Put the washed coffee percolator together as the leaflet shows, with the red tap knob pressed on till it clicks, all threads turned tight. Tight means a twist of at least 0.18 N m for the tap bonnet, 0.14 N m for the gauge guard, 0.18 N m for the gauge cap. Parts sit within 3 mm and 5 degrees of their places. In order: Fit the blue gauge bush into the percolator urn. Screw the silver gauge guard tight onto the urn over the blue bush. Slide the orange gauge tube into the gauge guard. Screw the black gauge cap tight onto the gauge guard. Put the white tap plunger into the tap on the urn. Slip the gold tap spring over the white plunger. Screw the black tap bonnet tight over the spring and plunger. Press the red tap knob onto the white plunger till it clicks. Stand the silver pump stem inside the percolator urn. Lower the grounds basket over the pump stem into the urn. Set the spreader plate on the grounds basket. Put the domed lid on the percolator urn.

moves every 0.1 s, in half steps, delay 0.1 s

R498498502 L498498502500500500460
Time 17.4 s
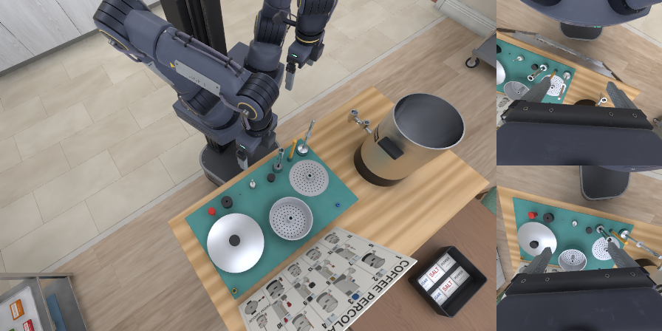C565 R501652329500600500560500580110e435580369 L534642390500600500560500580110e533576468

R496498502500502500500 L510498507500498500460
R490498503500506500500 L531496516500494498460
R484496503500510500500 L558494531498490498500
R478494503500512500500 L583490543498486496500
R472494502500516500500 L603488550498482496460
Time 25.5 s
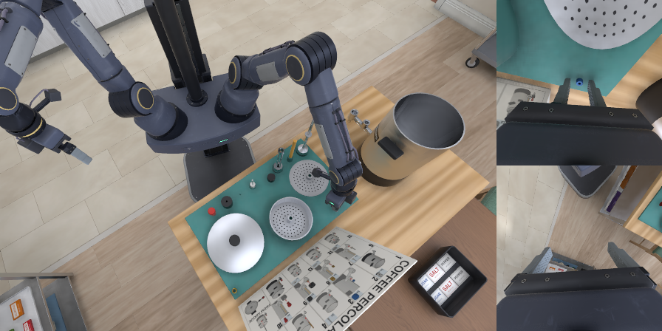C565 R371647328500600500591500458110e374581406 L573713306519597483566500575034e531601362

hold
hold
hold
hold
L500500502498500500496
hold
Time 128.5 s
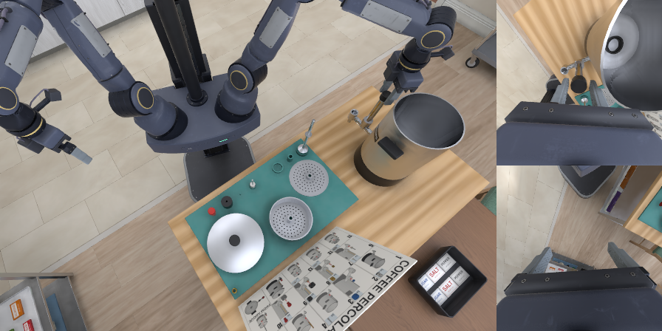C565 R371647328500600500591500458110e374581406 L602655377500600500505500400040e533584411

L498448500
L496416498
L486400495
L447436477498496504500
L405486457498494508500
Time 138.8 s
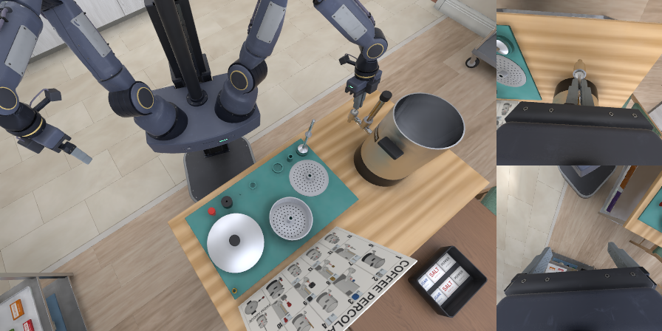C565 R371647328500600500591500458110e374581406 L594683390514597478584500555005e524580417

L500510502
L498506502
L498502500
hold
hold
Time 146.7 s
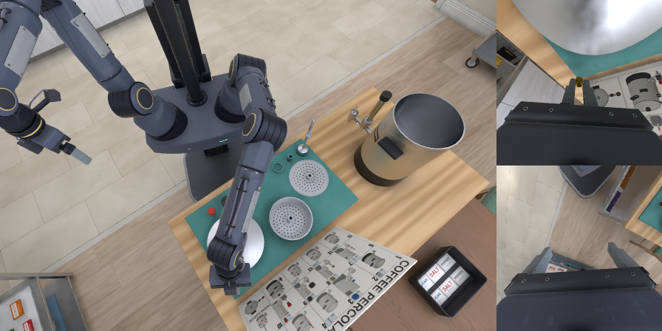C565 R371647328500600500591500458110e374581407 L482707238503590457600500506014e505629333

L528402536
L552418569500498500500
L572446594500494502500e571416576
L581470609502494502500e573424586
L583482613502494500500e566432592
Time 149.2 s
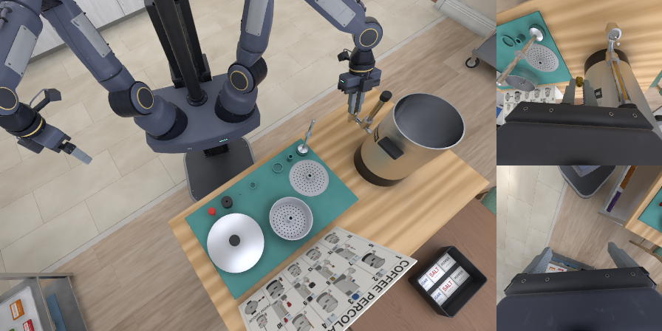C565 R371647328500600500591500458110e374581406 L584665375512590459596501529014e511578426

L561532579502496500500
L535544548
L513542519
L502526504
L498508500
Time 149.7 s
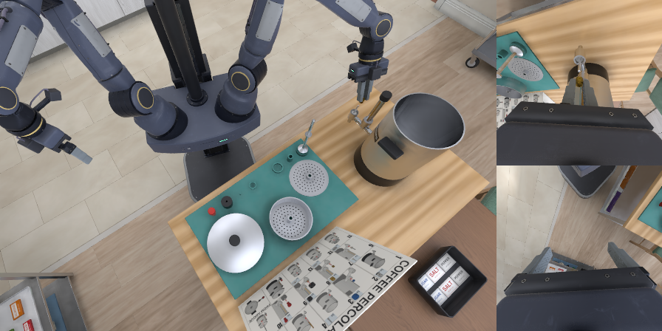C565 R371646328500600500591500458110e374581406 L595673390512590459595501530014e521579419

hold
hold
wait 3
L498500498
hold
hold
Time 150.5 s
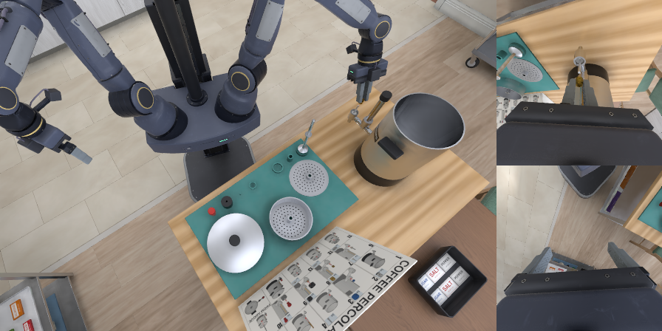C565 R371647328500600500591500458110e374581406 L595674390513591460595500531014e521579419

hold
L500500500
L500502500
L498504500
L498508502
L500510502
L500510500
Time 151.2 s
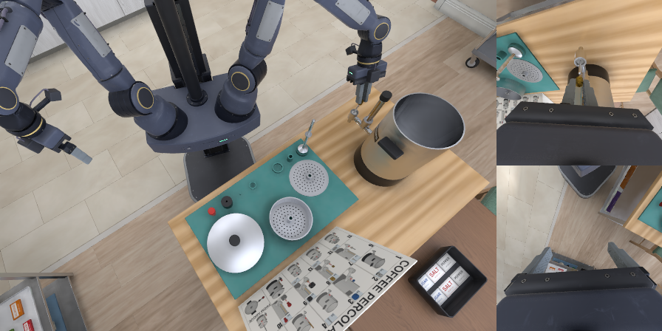C565 R371647328500600500591500458110e374581406 L594676389513591460595500530014e522580419

L498508500
L498508500
L498510500
L498510502
L500510502
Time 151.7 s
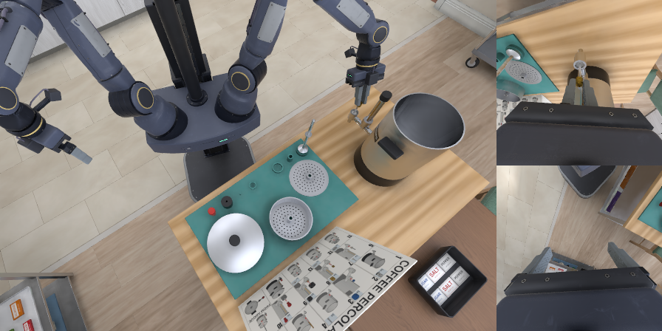C565 R371647328500600500591500458110e374581406 L595678389513591459595500530014e523580418

L500510500
L498510500
L498510500
L500508500
L500508500
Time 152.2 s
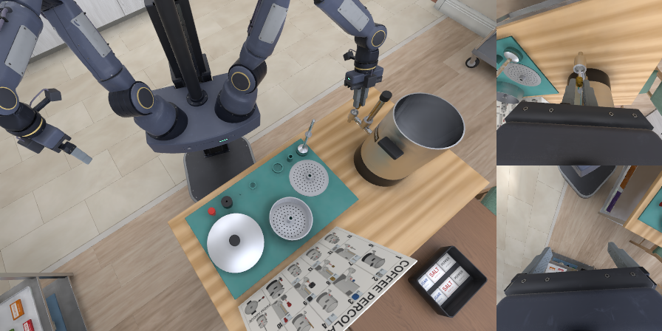C565 R371647328500600500591500458110e374581406 L594681389513591460595500531014e525581417

L498510502500498500500
L498510502
L498510500
L500510500
L500508500
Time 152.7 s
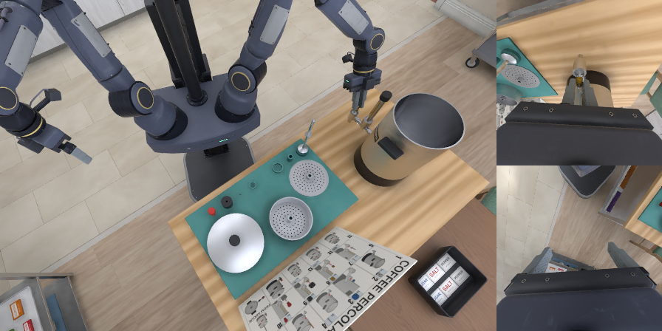C565 R371647328500600500591500458110e374581406 L594684390513591460595500531014e527581416

L500508500
L498510500
L498510500
L498508500
L500508500
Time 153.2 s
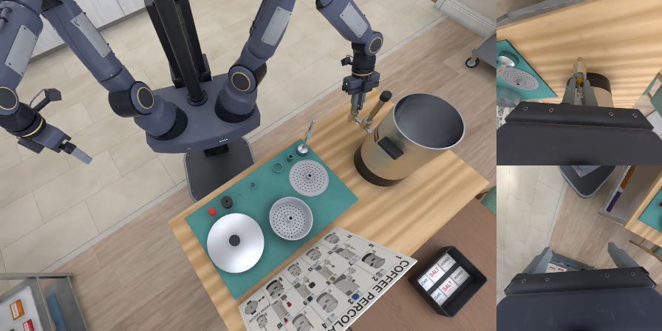C565 R371647328500600500591500458110e374581406 L594687390513591460595500531014e528582415

L500506500
hold
hold
hold
L498500502500500500511
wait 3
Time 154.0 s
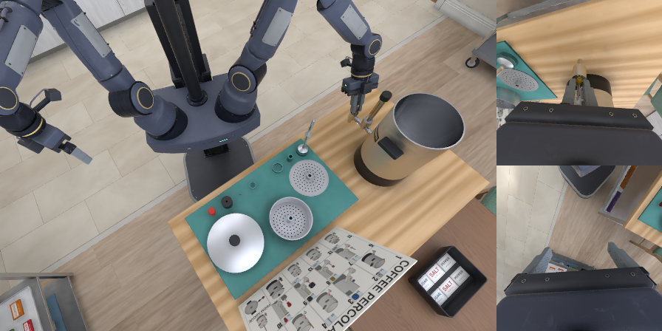C565 R371647328500600500591500458110e374581406 L594689390513591460595500531014e530582415

hold
hold
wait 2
L500474500500500500535
L500446500
L498412500
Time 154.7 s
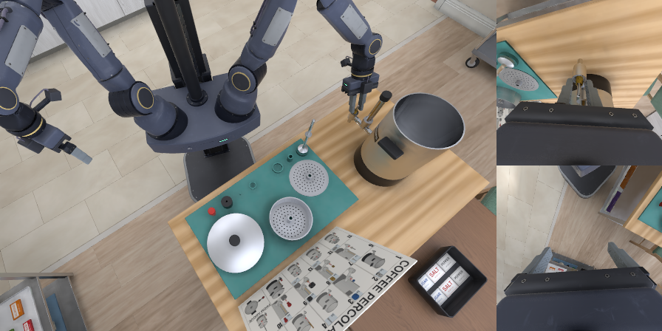C565 R371647328500600500591500458110e374581406 L595687390513591460595500531025e528582415

L492392492
L468402466500502500500
L442436435500504500500
L421474408500506500500
L412506399500508500500e473498516
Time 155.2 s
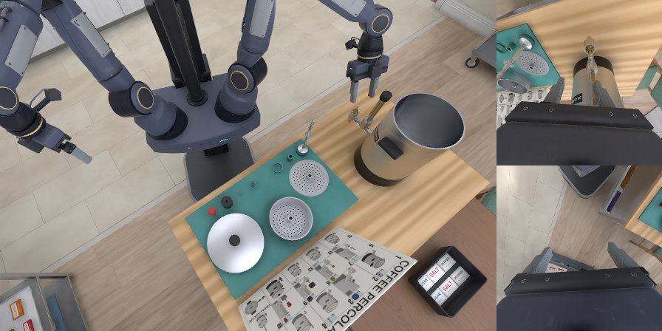C565 R371647329500600500591500458110e374581406 L588664382513591460595500530060e512578425

L408518395500508502500
L408518397500508502500
L406516401500508500500
L400518404500508500500
L394518408500506500500
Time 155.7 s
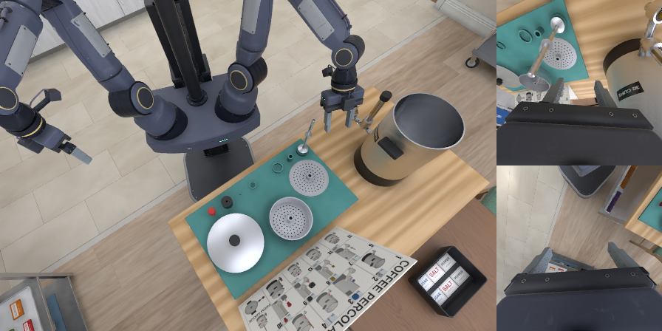C565 R371647328500600500591500458110e374581406 L563667354510591460597500523060e509578428

L391518412498506500500
L389518422498508502500
L384518429500508502500
L378518435500506502500
L372518439500506502500
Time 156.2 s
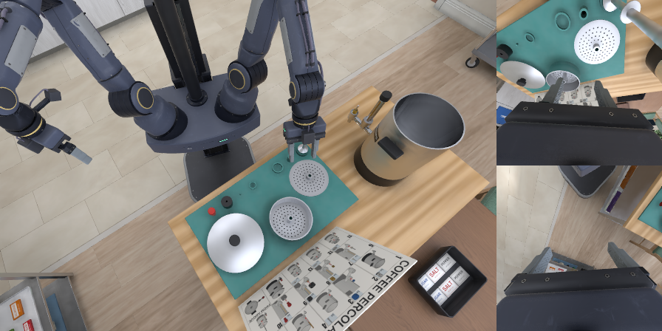C565 R371647328500600500591500458110e374581406 L533673332507591460599499516060e519579422

L371518447500506500500
L369518452500506500500
L369518456498506502500
L373522459498506502500
L386536465500506502500e491530378
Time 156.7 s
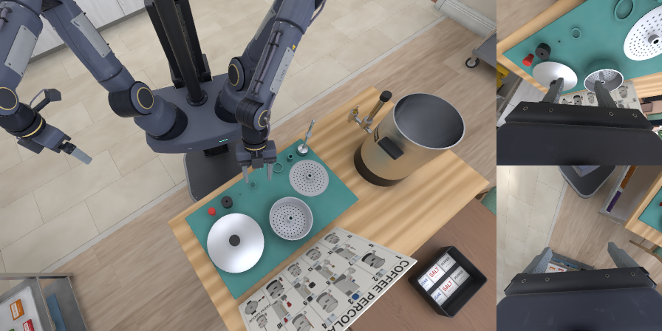C565 R371647328500600500591500458110e374581406 L498678317504591459600500510060e531584398

L402552470500506500500e479534381
L429566478
L455574489500502502500
L480568497
L496550500
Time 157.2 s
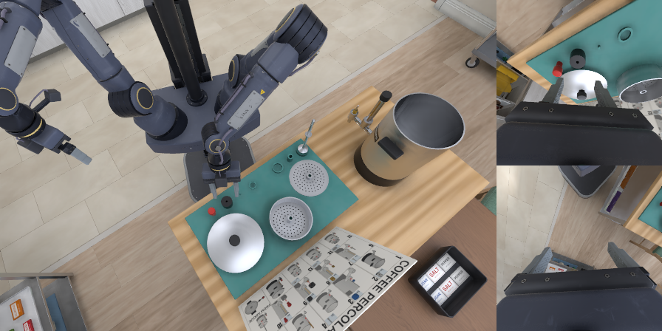C565 R371647328500600500591500458110e374581406 L474693309503591460600500506060e524593368

L500526502
hold
hold
hold
hold
hold
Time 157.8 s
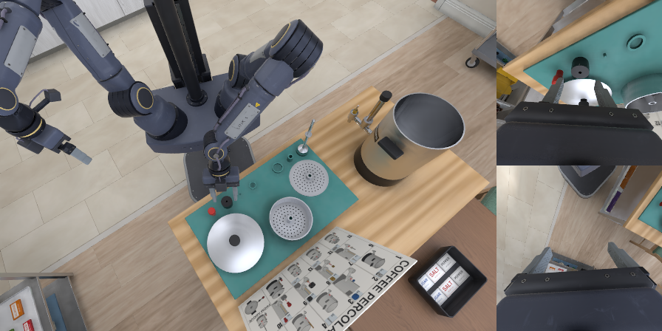C565 R371647328500600500591500458110e374581406 L473700309502591460600500506060e523595363

L502498504
hold
L502498504
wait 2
L500516502
L500534502
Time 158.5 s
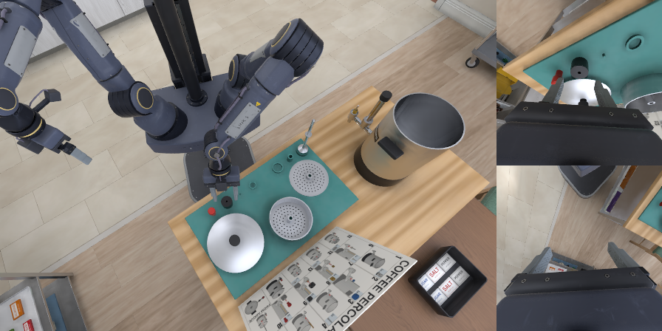C565 R371647328500600500591500458110e374581406 L474700309502591460600500506060e523595364

L500540502
L498536502
L500532504
L500528504
L500516502
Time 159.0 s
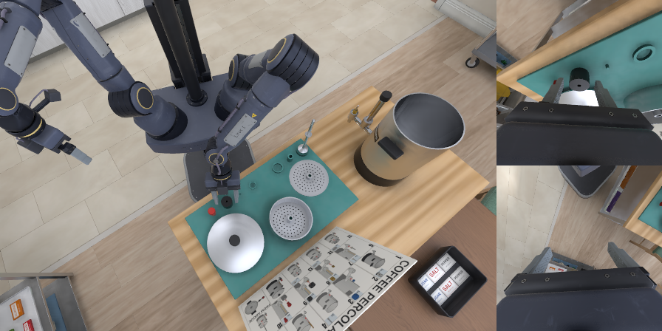C565 R371647328500600500591500458110e374581406 L473710309502592460600500506060e521599357

hold
hold
hold
L502498502498500500460
L502498502498500500460
L500498502500500500460
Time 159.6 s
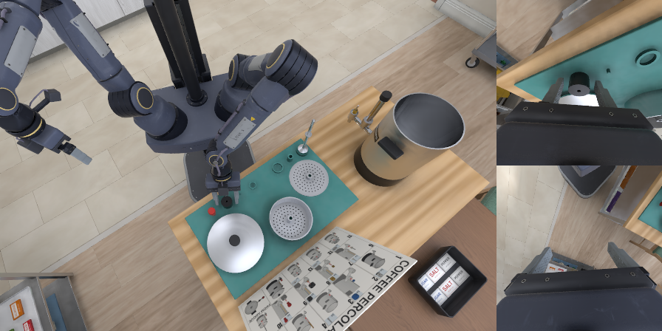C565 R371647328500600500591500458110e374581406 L474712309502591459600500506060e520601356

hold
L500500502500500500460
L500500504500500500490
L500500504500500500490
L500500502500500500490
hold
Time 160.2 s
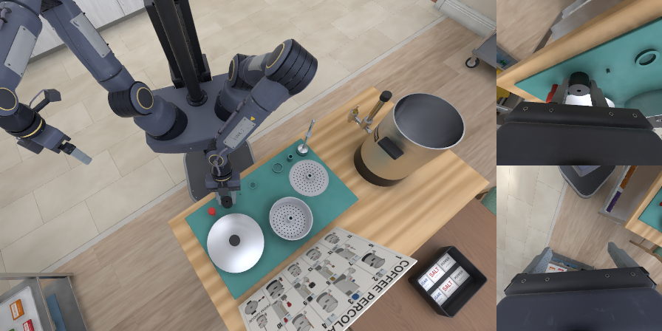C565 R371647328500600500591500458110e374581406 L473712309502591459600500506039e520600356

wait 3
L500476502e509490516
L502446502e514476535
L504412504e518458561
L508388506500498500500e519452579
L539386514500486500500e526452597
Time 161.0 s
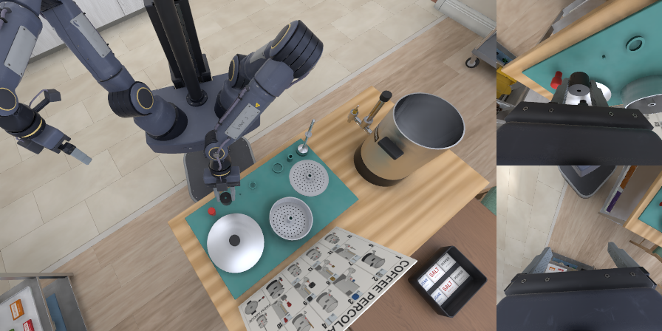C565 R371647328500600500591500458110e374581406 L474698310502591459600500506039e523595363

L573400522500472500500e526456607
L606434534500458500500e520466605
L631464540500450498500
L639480544500446498500
L641482546500444500500
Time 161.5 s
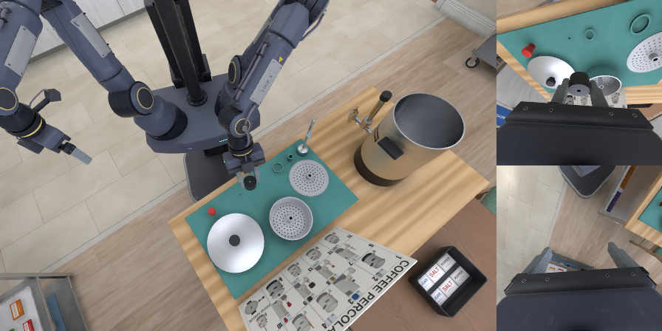C565 R371647328500600500591500458110e374581406 L499679317516591462592500538039e529585391

L635482550500446500500
L636482556502446498500
L630482563502446498500
L626482569500444500500
L625482579500442500500
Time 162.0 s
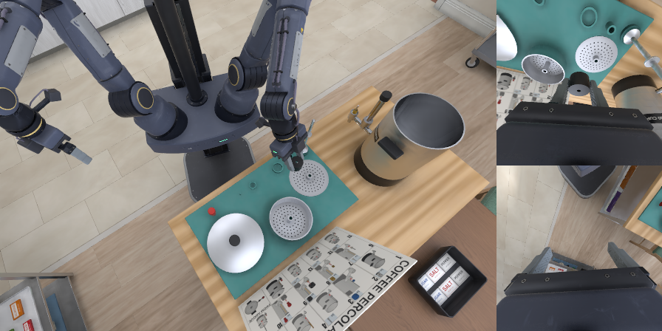C565 R371647328500600500591500458110e374581406 L535674332532591475562500579039e526581412

L619482585500444498500
L609482590500446498500
L606480598500444498500
L598480604502446498500
L595482609502446500500
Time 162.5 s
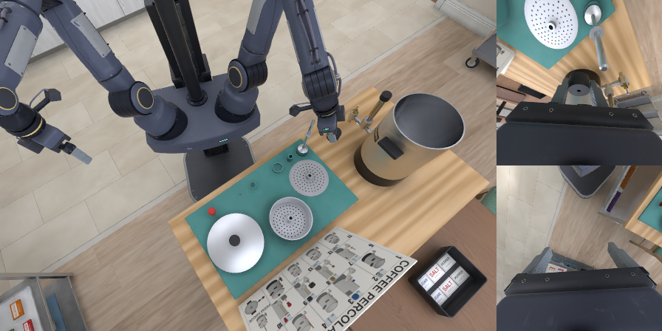C565 R371647328500600500591500458110e374581406 L566669356541591494513501599039e518579423

L591482609500448500500
L588484607500448500500
L586494603502450498500
L576512594502454498500
L548540559502472498500
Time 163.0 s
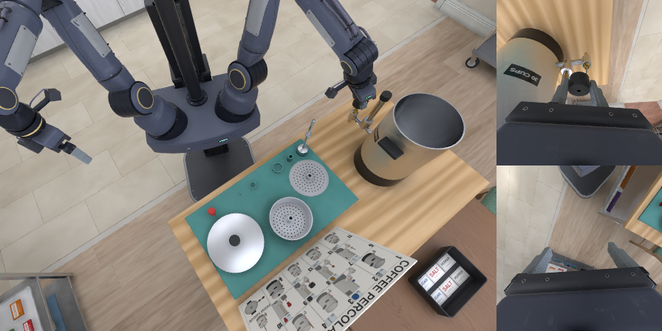C565 R371647328500600500591500458110e374581406 L590667385538591514466500594039e515578424

L519564523500490500500
L502562502500498500500
L498546498
L498524498
L498508500
